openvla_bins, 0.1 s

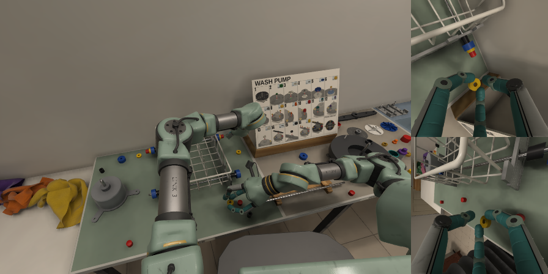R 87 223 684, -70 46 55, 69 64 35, 23, tips 0 -18 146, 17 10 147, -18 10 147. L 130 -30 872, -9 16 98, -30 -94 13, 18, tips 0 14 145, 18 -8 145, -17 -8 145. Base. Camera 1571, -2 -72 -69

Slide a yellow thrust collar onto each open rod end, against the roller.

134 121 127 120 152 135 14 128 128 128 128 128 128 129 128 128 116 130 115 122 123 111 6 128 128 128 128 128 128 128 128 128 128 128 128
